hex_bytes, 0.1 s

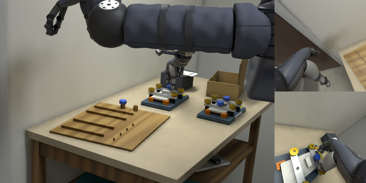R 170 509 1820, -2 99 11, -19 -11 98, 38, tips 15 20 124, 24 74 126, 7 74 126, -10 41 66, -21 39 59. L -164 221 1255, 0 100 0, 95 0 -30, 96, tips 15 12 123, 21 -106 124, 4 -106 125, -13 -107 122, -28 -104 102. Base. Camera 578, 2 29 96, 100 -6 0

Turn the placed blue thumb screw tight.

7FE81B7F87A27FC7FF9A5800800800800800800800800800800800800800800800800800800800800800000800800800800800800800800800800800800800800800800800800
